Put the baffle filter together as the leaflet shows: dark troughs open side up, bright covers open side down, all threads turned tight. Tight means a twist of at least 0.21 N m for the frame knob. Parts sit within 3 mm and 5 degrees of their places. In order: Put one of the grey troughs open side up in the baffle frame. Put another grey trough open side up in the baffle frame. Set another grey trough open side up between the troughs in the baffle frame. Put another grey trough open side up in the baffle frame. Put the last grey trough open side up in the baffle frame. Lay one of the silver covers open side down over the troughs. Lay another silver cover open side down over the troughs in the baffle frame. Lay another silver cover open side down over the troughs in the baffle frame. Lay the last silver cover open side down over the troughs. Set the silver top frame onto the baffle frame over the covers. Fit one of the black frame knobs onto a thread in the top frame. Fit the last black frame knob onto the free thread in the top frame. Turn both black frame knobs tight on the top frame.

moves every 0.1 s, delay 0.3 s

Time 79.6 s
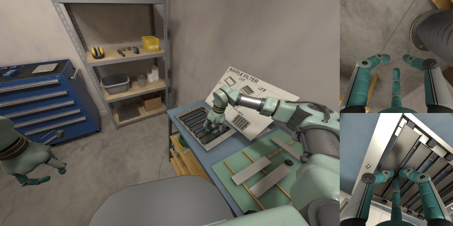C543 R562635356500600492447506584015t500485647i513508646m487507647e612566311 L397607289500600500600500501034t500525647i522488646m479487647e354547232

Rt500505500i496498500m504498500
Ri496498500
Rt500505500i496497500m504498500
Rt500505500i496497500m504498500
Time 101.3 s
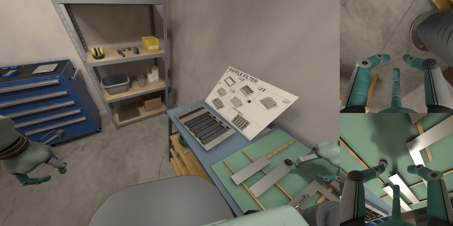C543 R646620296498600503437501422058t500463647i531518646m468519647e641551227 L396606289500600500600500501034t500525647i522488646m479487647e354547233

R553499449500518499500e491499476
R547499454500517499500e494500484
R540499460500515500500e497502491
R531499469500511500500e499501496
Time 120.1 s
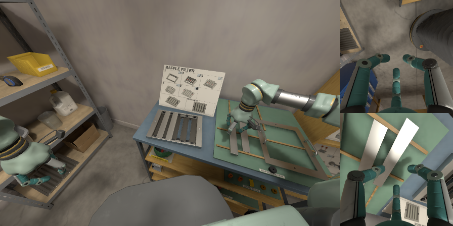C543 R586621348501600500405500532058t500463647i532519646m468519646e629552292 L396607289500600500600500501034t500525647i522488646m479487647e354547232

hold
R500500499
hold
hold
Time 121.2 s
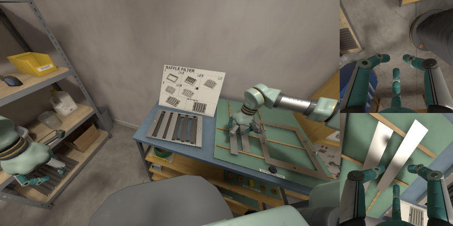C543 R589625347501600500405501532058t500463647i532519646m468519646e630553291 L396607289500600500600500501034t500525647i522488646m479487647e354547232

R499505498t500497500i502501500m498501500
R497513497500501501500
R496519497
R497520497i501501500
R499518498
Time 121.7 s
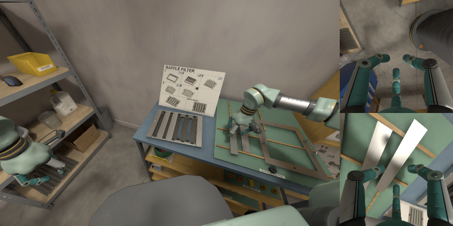C543 R589625347501600500405501532059t500463647i532519646m468519646e630553291 L396607289500600500600500501034t500525647i522488646m479487647e354547232

R500515498
R500508499
R500503498
hold
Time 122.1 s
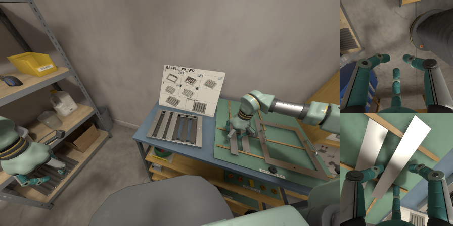C543 R588632346500600500406500533063t500460647i534520646m466520646e629556292 L396607289500600500600500501034t500525647i522488646m479487647e354547232

hold
hold
Rt500505500i496498500m504498500
hold
Rt500505500i496497500m504498500
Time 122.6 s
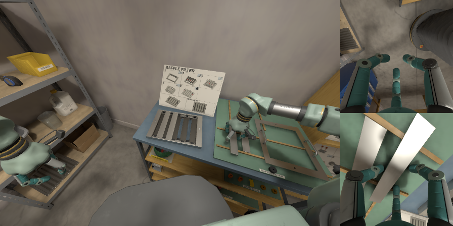C543 R588635346500600500406500533063t500460647i534520646m466520646e629557292 L396607289500600500600500501034t500525647i522488646m479487647e354547232

Rt500505500i496497500m504498500
Rt500505500i496498500m504498500
Rt500501500i496498500m504498500
Ri496497500m499500500
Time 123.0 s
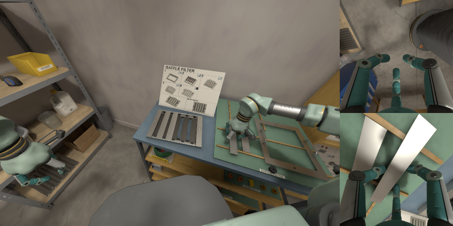C543 R588635346500600500406500533054t500465647i530517646m470517646e629557292 L396607289500600500600500501034t500525647i522488646m479487647e354547232

Ri496497500
Ri496497500
Rt500503499i498498499m502498500
Rt500507498i495496497m507496498
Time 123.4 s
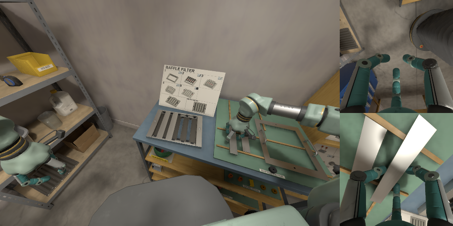C543 R588635346500600500406500533049t500466647i526516647m472517646e629557292 L396607289500600500600500501034t500525647i522488646m479487647e354547232

Rt500510497i491494496m511494497
R500496499t500511497i491493496m510494497
R500491499t500511497m506494498
R498480500i495493498
R496469500t500510497i496492498m503493498
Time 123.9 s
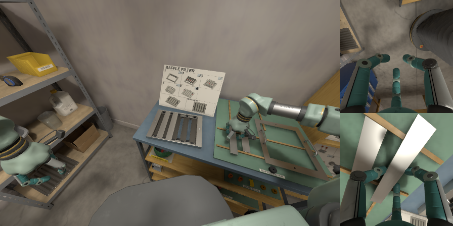C543 R588635346500600500406500533044t500467647i523515646m476516646e629557292 L396607289500600500600500501034t500525647i522488646m479487647e354547232

R487463502500499500500m502493498
R476466506e489487516
R459475511500498500500e479489530
R444486515500498500500i493494497m506495497e469493541
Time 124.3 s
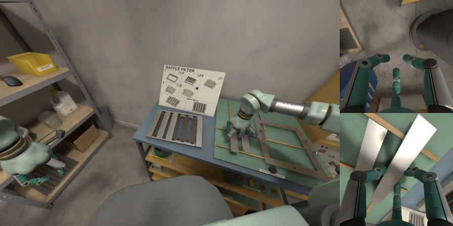C543 R587630346500600500406500533041t500468647i521515645m478515645e629555292 L396607289500600500600500501034t500525647i522488646m479487647e354547232

R432494518500497500500e459495548
R426498520500497500500
R424499520500497500500
R424498520500497500500i496492498m504494499
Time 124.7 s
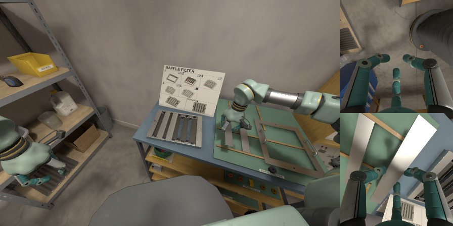C543 R577621349500600500405500532041t500467647i521515645m478515645e623552300 L396607289500600501600500501034t500525647i522488646m479487647e354547233

R426498519500497500500
R429498518500497500500
R435499517501497501500
R445500514501497501500
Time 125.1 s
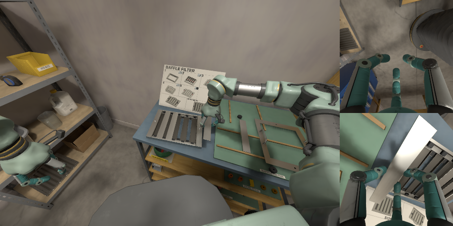C543 R548620357500600500404500528039t500467647i519515645m479515644e605551318 L397607289500600500600500501034t500525647i522488646m479487647e354547232

R458504511
R470510507
R482516504
R492518502
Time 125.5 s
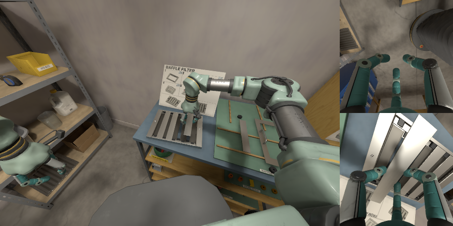C543 R524620364500600500403500524039t500467647i519515645m479515645e584552329 L397607289500600500600500501034t500525647i522488646m479487647e355547232

R498517501i496492497m503493498
R500513500
R501509499500499500500
R501506499
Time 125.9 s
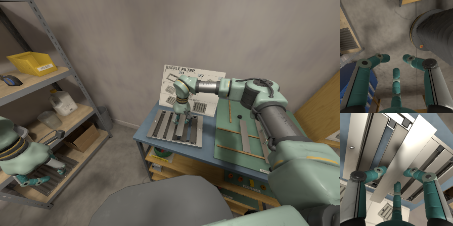C543 R515626366500600500403500523039t500467647i519515645m479515645e576555332 L397607289500600500600500501034t500525647i522488646m479487647e355547232

R501505499
R501504499i497491498m503493498
R501503499
R501502499
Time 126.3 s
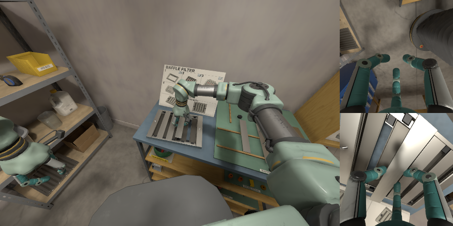C543 R515630367500600500403500523039t500467647i519514645m479514645e575558332 L397607289500600500600500501034t500525647i522488646m479487647e355547232

hold
hold
hold
hold
